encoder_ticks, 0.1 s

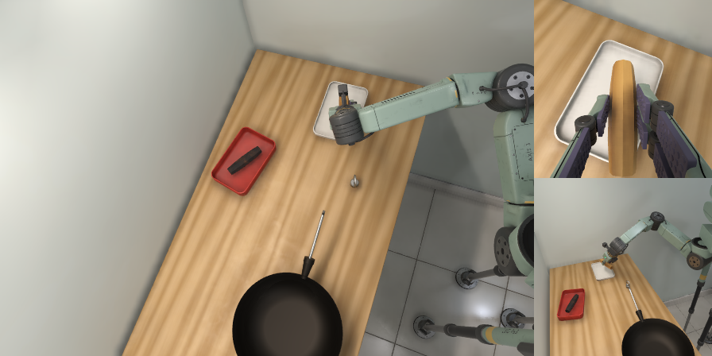R joints 47 113 -91 106 -105 96 101, 796 -57 97, 39 -49 -78, -71 -70 8, 29. Torso joints 618. Base. Camera 458 408 1117, 33 -14 -93, -71 -68 -15
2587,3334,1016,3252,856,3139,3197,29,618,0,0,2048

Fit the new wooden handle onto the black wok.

2617,3319,1064,3300,843,3131,3101,0,618,0,0,2048
